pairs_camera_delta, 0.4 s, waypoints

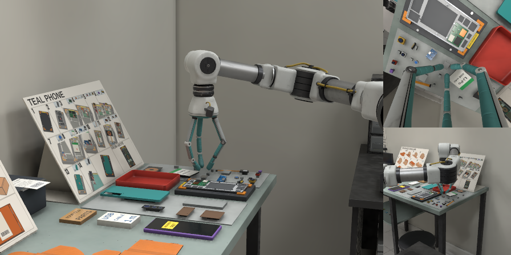R 32 109 1706, 0 98 19, -95 -6 31, 21, tips 0 -17 200, 14 8 199, -15 8 199. Base. Camera 476, 0 -98 -19

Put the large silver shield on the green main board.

position x=+0 y=+22 z=+4 rotation rx=+0.1 ry=+0.0 rz=+0.0 grip=+1 thumb thumb_x=+0 thumb_y=+0 thumb_z=+0 index index_x=+0 index_y=+0 index_z=+0 middle middle_x=+0 middle_y=+0 middle_z=+0 | base forward=+0 left=+0 turn_left=+0.0
